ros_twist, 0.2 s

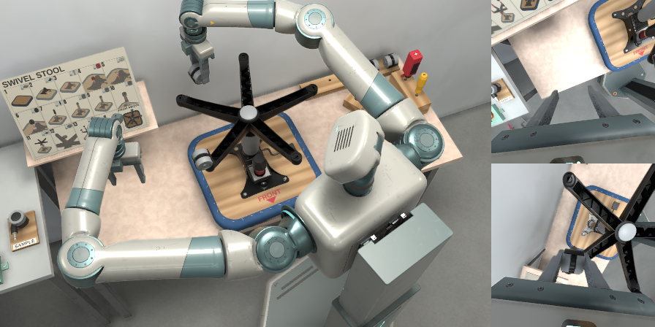R 721 39 443, -1 3 -100, -100 5 1, 48. L 545 413 407, 0 0 -100, -52 -86 0, 74. Base. Camera -286 512 1784, 42 -26 -87, -58 -82 -4

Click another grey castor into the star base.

right_twist: {linear: {x: 0.023, y: 0.209, z: -0.014}, angular: {x: 0.00, y: 0.00, z: -0.40}}
right_gripper: {position: 0.038}
left_twist: {linear: {x: 0.000, y: 0.000, z: 0.000}, angular: {x: 0.00, y: 0.00, z: 0.00}}
left_gripper: {position: 0.074}
cmd_vel: {linear: {x: 0.000, y: 0.000}, angular: {z: 0.00}}
